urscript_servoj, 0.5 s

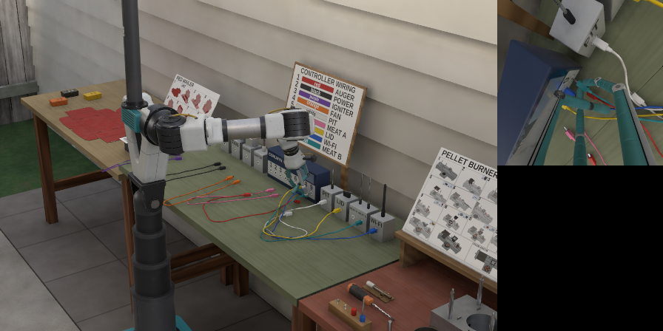R joints 98 32 -116 91 -104 56 61, 624 -92 50, 36 3 -93, -93 -8 -36, 38, tips 0 54 154, 10 6 201, -10 6 201. Torso joints 417. Base. Camera -908 -2318 1330, 46 80 -40, 87 -50 0
servoj([1.7082, 0.5629, -2.0235, 1.5966, -1.8224, 0.9798, 1.0711])
rq_move(199)
set_thumb([0.000, 0.054, 0.154])
set_index([0.010, 0.006, 0.201])
set_middle([-0.010, 0.006, 0.201])
set_torso([0.417])
set_base([0.000, 0.000, 0.0000])

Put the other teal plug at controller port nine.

servoj([1.6955, 0.5432, -2.0092, 1.5273, -1.7908, 0.9758, 1.0131])
rq_move(216)
set_thumb([0.000, 0.053, 0.155])
set_index([-0.005, 0.005, 0.196])
set_middle([0.006, 0.004, 0.196])
